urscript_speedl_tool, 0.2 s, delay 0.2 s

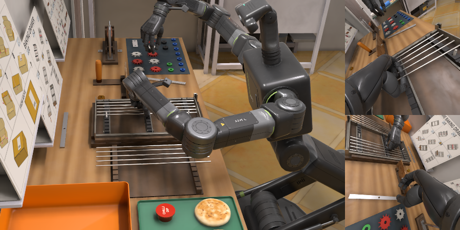R -36 832 1793, 0 100 0, -54 0 -84, 22, tips 15 28 124, 24 65 125, 6 65 125, -10 40 66, -21 40 59. L -46 947 1473, 16 99 2, 10 0 -100, 5, tips 18 -33 106, 18 -61 108, 6 -43 74, -10 -41 66, -22 -39 59. Base. Camera 1803, 3 54 84, 100 -5 0

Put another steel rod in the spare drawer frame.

speedl(in_tool([0.000, 0.000, 0.000, 0.00, 0.00, 0.00]), a=5) # right
rq_move(196) # right
set_thumb([0.000, 0.000, 0.000]) # right
set_index([0.000, 0.000, 0.000]) # right
set_middle([0.000, 0.000, 0.000]) # right
set_ring([0.000, 0.000, 0.000]) # right
set_little([0.000, 0.000, 0.000]) # right
speedl(in_tool([0.001, 0.107, -0.054, 0.10, -0.01, 0.02]), a=5) # left
rq_move(242) # left
set_thumb([0.000, 0.000, 0.000]) # left
set_index([0.000, 0.000, 0.000]) # left
set_middle([0.000, 0.000, 0.000]) # left
set_ring([0.000, 0.000, 0.000]) # left
set_little([0.000, 0.000, 0.000]) # left
set_base([0.000, 0.000, 0.00])
